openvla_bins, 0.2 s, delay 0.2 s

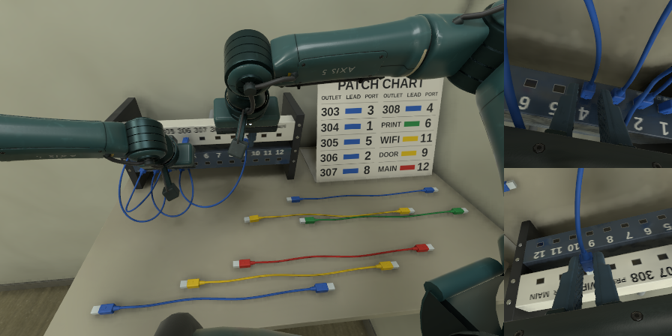R -15 -60 465, -5 35 94, -100 6 -7, 13. L -190 -6 554, -6 19 98, -100 5 -7, 23. Base. Head -17 39. Camera 445, 0 -78 -63

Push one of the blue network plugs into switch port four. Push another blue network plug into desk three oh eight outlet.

127 128 128 128 128 128 16 126 120 96 128 117 119 53 128 128 128 128 128
